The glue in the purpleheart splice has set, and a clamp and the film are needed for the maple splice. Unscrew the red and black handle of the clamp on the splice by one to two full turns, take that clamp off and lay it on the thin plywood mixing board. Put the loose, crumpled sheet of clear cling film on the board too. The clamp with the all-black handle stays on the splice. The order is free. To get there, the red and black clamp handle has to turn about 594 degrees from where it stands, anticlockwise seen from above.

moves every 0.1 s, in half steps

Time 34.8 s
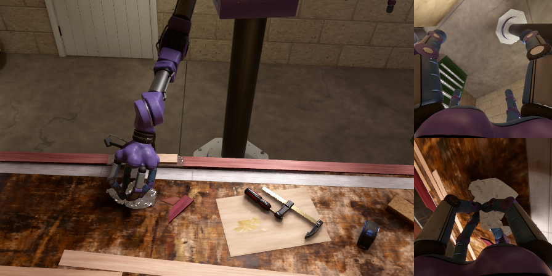C544 R452731420478581445587542527007t500484671i510497670m498510670r491498669 L663636589500600500401500484196t500610679i610500679m500390679r390500679

R501502502t500512493i479503485m502479485r519501487
R501500502t500513493i478503484m502477484r520502486
R500498500i477503483m502477483r521502485
R500496500t500513492m502476483r522501485
R500496500t500513492i476503483
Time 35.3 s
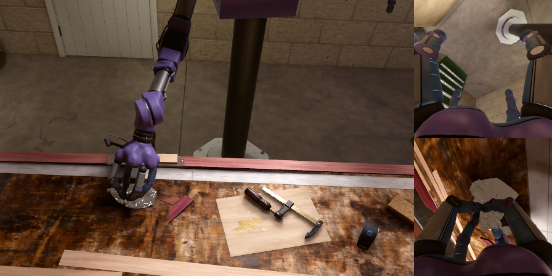C544 R452730420478581445587542527005t500485672i510497671m498510671r491498670 L663636589500600500401500484196t500610679i610500679m500390679r390500679

R500496500m502475482
Rt500514491r523502483
Ri475503482
Rt500515491m502475481
Rr524502483
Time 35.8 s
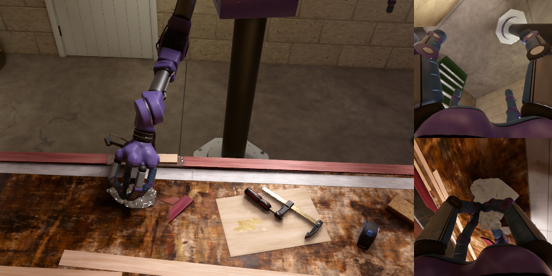C544 R452730420478581445587542527005t500486672i510497672m498510672r491498671 L663636589500600500401500484196t500610679i610500679m500390679r390500679

Ri475503481m502474481
Rt500515490i474503480m502473480
Rr525501482
hold
Rt500516489r525502481
R500496500i473503480
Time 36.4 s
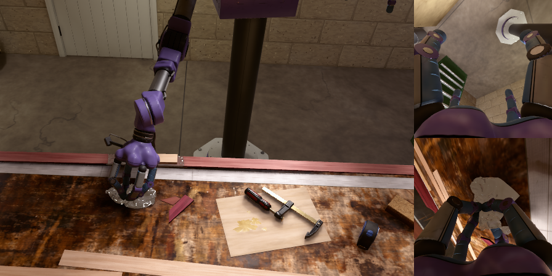C544 R452730420478581446587542527004t500486673i510497672m498510672r491498671 L663636589500600500401500484196t500610679i610500679m500390679r390500679

R499482498m502473479
R499466498
R499450498
R503438498t500515490
R518424496498498501500
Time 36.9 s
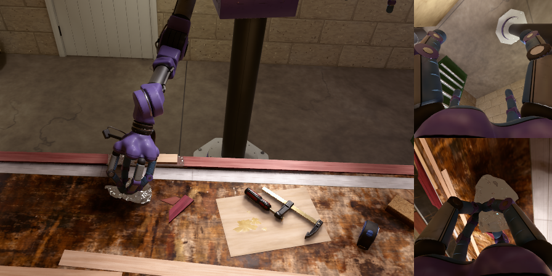C544 R452720420478581445587542527003t500487672i510497672m498510672r491498671 L663636589500600500401500484196t500610679i610500679m500390679r390500679

R541424491497494502500r525502481
R576448481494490501500r526502481
R602476475492488503500
R618492474489488502500m502472479
R621496475488486503500i472503479
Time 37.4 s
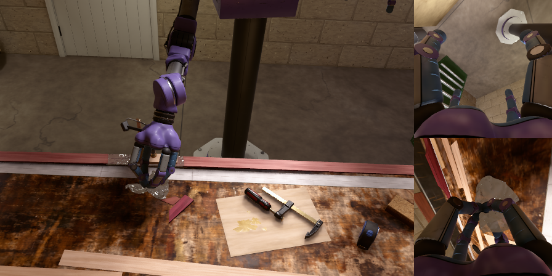C544 R473708415482577439584545531003t500487673i510497673m498510673r491498672 L663636589500600500401500484196t500610679i610500679m500390679r390500679

R619502476488486503500
R618502474487488501500t500516489
R619502476486488500500
R620502477487488501500
R619504480487488501500m502472478
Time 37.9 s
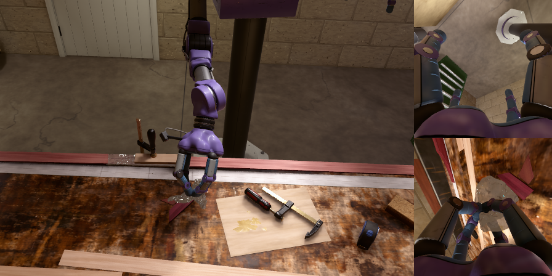C544 R505708408488569429579550535003t500487673i510497673m498509673r491498672 L663636589500600500401500484196t500610679i610500679m500390679r390500679

R619500480487488501500
R618502481487486501500
R618500481485486502500
R612504483485486502500
R598510487488486503500
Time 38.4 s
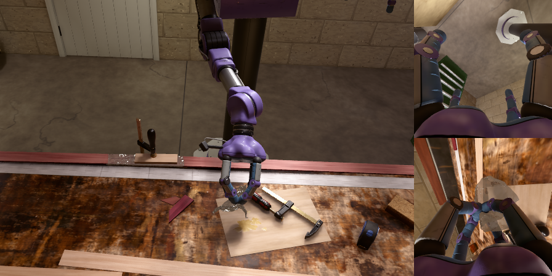C544 R536708403496560420574556538003t500487673i510497673m498509673r491498672 L663636589500600500401500484196t500610679i610500679m500390679r390500679

R570524487492490503500
R543536490494494501500
R522540494
R511534498
R503518498
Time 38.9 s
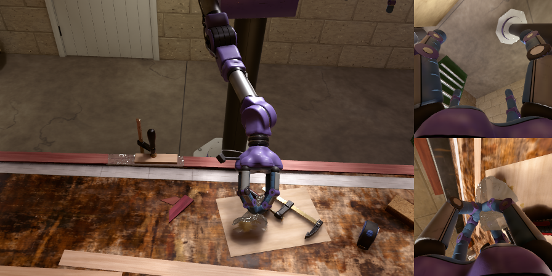C544 R548716401499556417571559539003t500487673i510497673m498509673r491498672 L663636589500600500401500484196t500610679i610500679m500390679r390500679

hold
hold
hold
hold
hold
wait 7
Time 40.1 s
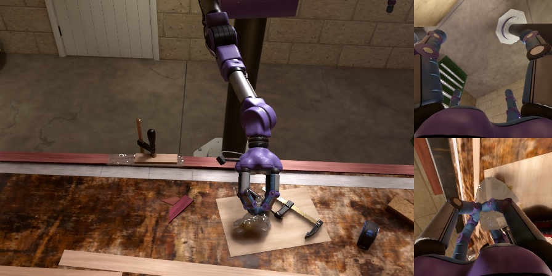C544 R548717401499556417571559539003t500487673i510497673m498509673r491498672 L663636589500600500401500484196t500610679i610500679m500390679r390500679

hold
hold
hold
hold
hold
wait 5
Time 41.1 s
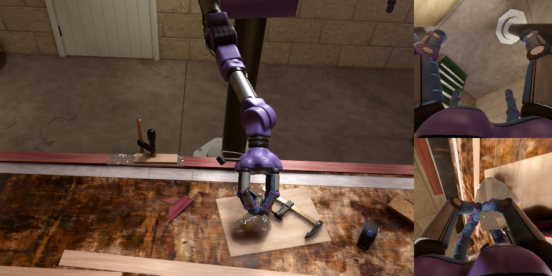C544 R548717401499556417571559539003t500487673i510497673m498509673r491498672 L663636589500600500401500484196t500610679i610500679m500390679r390500679

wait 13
Rt500515490i473503479m502473479r525502481
Rt500505496i486503490m502487490r512502491
Rt500486503i512504502m502512502r487502503
Rt500475506i528504506m502529506r470502507
Rt500476505i531503506m502532506r470502507
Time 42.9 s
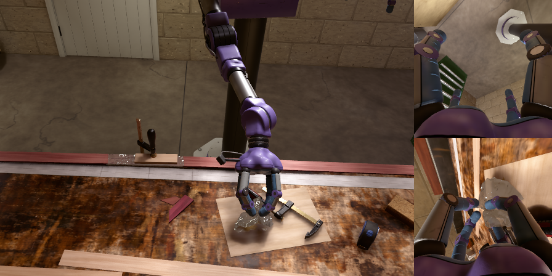C544 R548717401499556417571559539038t500469677i526500676m500526676r474499676 L663636589500600500401500484196t500610679i610500679m500390679r390500679

Rt500486503i521500504m500522504
Ri508500501m500508501
hold
hold
hold
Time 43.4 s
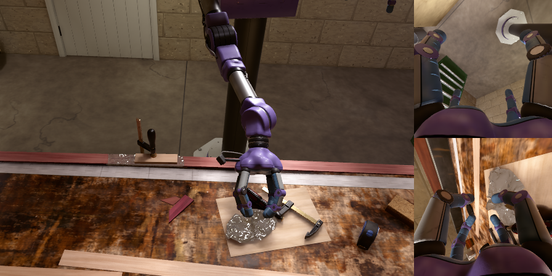C544 R548717401499556417571559539060t500460679i540500679m500540679r460499679 L663636589500600500401500484196t500610679i610500679m500390679r390500679

hold
hold
R498496501t500495500i505500500m500505500r495501500
R498484504
R497470507
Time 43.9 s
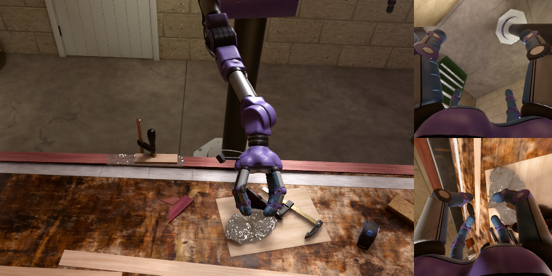C544 R547715401499556417571559539069t500456679i544500679m500544679r456500679 L663636589500600500401500484196t500610679i610500679m500390679r390500679

R496456509
R496450512t500493500i507500500m500507500r492500500
R493446516t500481500i519500500m500519500r481500500
R490446522t500482500i519500500m500519500r481500500
R488436533t500488500
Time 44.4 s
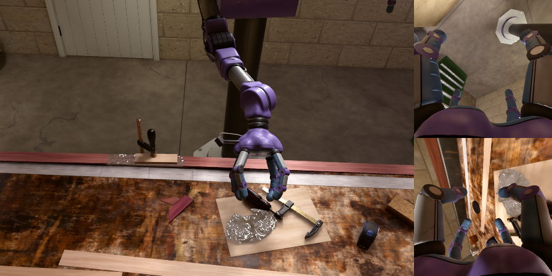C544 R545701406499556417571559539104t500437679i562500679m500562679r439500679 L663636589500600500401500484196t500610679i610500679m500390679r390500679

R485430544
R483428553
R483438555
R485454544
R490472530
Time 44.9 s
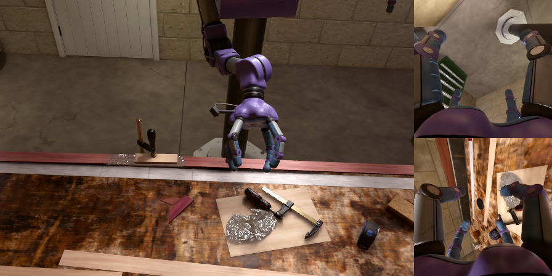C544 R542686418499556417571559539110t500435679i565500679m500565679r435500679 L663636589500600500401500484196t500610679i610500679m500390679r390500679

R497488514
R500496504
hold
hold
hold
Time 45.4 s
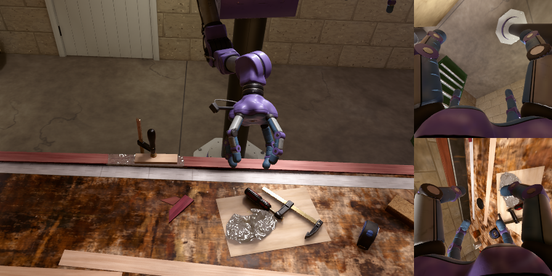C544 R541684420499556417571559539110t500435679i565500679m500565679r435500679 L663636589500600500401500484196t500610679i610500679m500390679r390500679

hold
hold
hold
hold
hold
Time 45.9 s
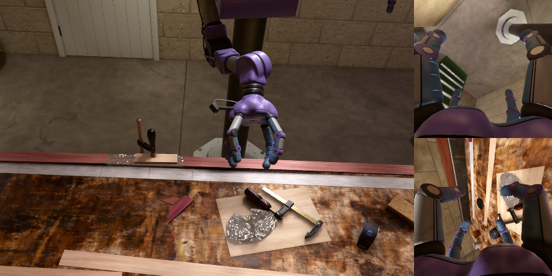C544 R541684420499556417571559539110t500435679i565500679m500565679r435500679 L663636589500600500401500484196t500610679i610500679m500390679r390500679

done
